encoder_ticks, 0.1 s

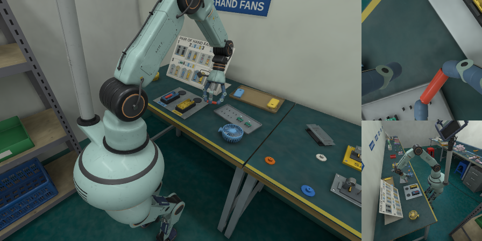R joints 2 30 97 -10 68 -19, 404 -56 77, -40 -15 -90, 84 34 -43, 55, tips 0 -34 147, 31 18 147, -32 17 147. Torso joints 258. Base. Camera -263 -483 572, 56 54 -63, 70 -72 0
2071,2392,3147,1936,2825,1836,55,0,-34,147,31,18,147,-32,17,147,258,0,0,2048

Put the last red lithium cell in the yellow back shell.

1977,2326,3258,1851,2761,1749,41,0,-35,146,25,17,146,-26,16,146,258,0,0,2048
